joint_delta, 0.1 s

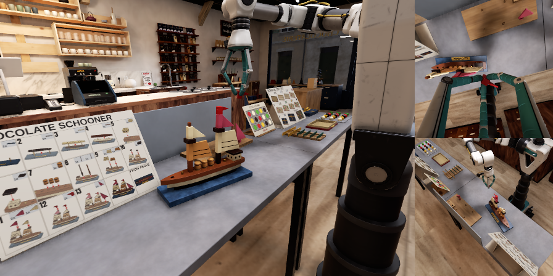R joints 109 43 -94 109 -76 92 23, 433 -102 314, 1 2 -100, -73 -68 -2, 13, tips 0 -10 198, 13 7 199, -12 6 199. Torso joints 384. Base. Camera -14 535 386, 66 -69 -30, -73 -68 -3

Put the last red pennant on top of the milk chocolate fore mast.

R488395519445501493427487t500501499i484498495m516498495 B500500500
